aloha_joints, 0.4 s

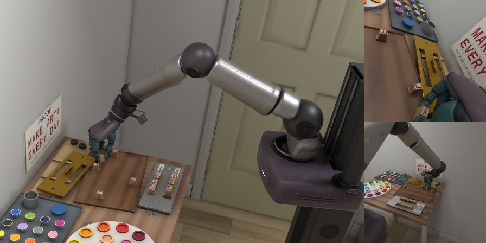R joints 7 69 -31 73 -93 -57 63, 642 -150 31, 1 0 -100, 78 63 1, 4, tips 15 34 124, 15 62 125, 7 43 71, -10 40 62, -21 39 56. Torso joints 728. Base. Camera 533 1216 1005, -9 -86 -51, -99 2 14
[0.116, 1.201, -0.546, 1.280, -1.627, -0.990, 1.108, 0.04, 0.015, 0.034, 0.124, 0.015, 0.062, 0.125, 0.007, 0.043, 0.071, -0.010, 0.040, 0.062, -0.021, 0.039, 0.056, 0.728, 0.000, 0.000, 0.000]

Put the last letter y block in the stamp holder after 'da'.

[0.092, 1.123, -0.565, 1.317, -1.813, -1.211, 0.904, 0.00, 0.015, 0.041, 0.122, 0.016, 0.055, 0.123, 0.007, 0.043, 0.066, -0.010, 0.040, 0.059, -0.021, 0.039, 0.054, 0.728, 0.000, 0.000, 0.000]
